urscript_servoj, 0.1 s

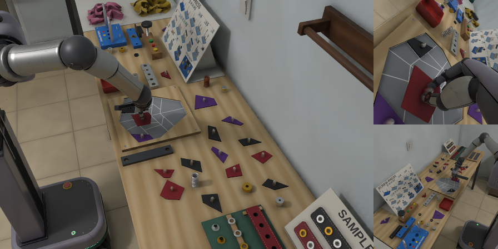R joints 120 35 14 99 16 -26 -115, 461 -150 70, 0 0 -100, 23 97 0, 2, tips 13 29 105, 13 50 106, 6 37 58, -9 35 52. Torso joints 826. Base. Camera 293 -1203 1002, 23 69 -68, 95 -32 -1
servoj([2.0863, 0.6123, 0.2464, 1.7294, 0.2861, -0.4510, -2.0031])
rq_move(249)
set_thumb([0.013, 0.029, 0.105])
set_index([0.013, 0.050, 0.106])
set_middle([0.006, 0.037, 0.058])
set_ring([-0.009, 0.035, 0.052])
set_torso([0.826])
set_base([0.000, 0.000, 0.0000])

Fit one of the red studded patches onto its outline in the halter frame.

servoj([1.9424, 0.3277, 0.3834, 1.4702, 0.2227, -0.6946, -2.0250])
rq_move(254)
set_thumb([0.013, 0.034, 0.104])
set_index([0.014, 0.044, 0.104])
set_ring([-0.009, 0.035, 0.051])
